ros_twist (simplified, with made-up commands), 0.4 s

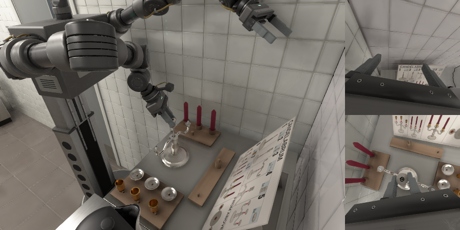R 520 -97 1067, 51 10 -86, 20 -98 0, 27. L 845 4 1371, 75 -40 -53, -46 -89 2, 110. Camera 742 -690 1507, -29 79 -54, 95 31 -5

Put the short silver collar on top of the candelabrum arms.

right_twist: {linear: {x: 0.002, y: -0.001, z: -0.053}, angular: {x: 0.00, y: 0.00, z: 0.00}}
right_gripper: {position: 0.000}
left_twist: {linear: {x: 0.000, y: 0.000, z: 0.000}, angular: {x: 0.00, y: 0.00, z: 0.00}}
left_gripper: {position: 0.110}
